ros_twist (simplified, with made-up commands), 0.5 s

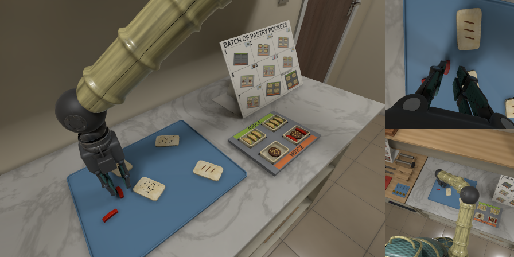R 721 179 58, 0 1 -100, -8 -100 -1, 27. Base. Camera 333 174 499, 64 -41 -65, -57 -82 -6

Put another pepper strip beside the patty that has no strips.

twist: {linear: {x: 0.002, y: 0.012, z: -0.049}, angular: {x: 0.00, y: 0.00, z: 0.16}}
gripper: {position: 0.027}
cmd_vel: {linear: {x: 0.000, y: 0.000}, angular: {z: 0.002}}
